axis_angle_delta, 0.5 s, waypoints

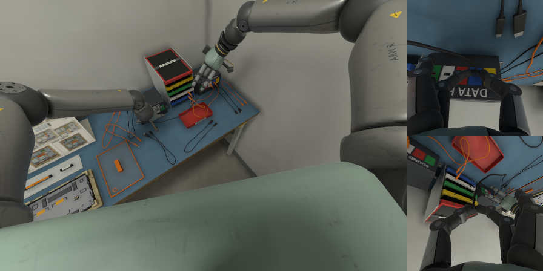R 698 -110 283, 16 52 -84, -94 35 3, 5, tips 0 -14 143, 23 77 145, 0 9 144, -23 87 141. L 664 203 69, 52 18 -84, -35 94 -1, 9, tips 0 15 143, 23 -77 146, 0 -12 145, -23 -85 143. Base. Camera 121 -13 757, 47 -9 -88, -19 -98 0

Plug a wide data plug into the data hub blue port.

right position: -0.1 0.0 0.1; gripper: 0.0; thumb: 0.0 3.3 -2.1; index: 0.0 0.0 0.0; middle: 0.0 -4.7 -4.5; ring: 0.0 0.2 -0.2
left position: -2.3 -0.8 7.7; rotation: -1.00 0.01 -0.05 0.4; gripper: 1.8; thumb: 0.0 0.3 0.2; index: 0.0 -1.9 -1.1; middle: 0.0 -0.6 0.2; ring: 0.0 -1.3 -1.0
base: 0.0 0.0 0.0
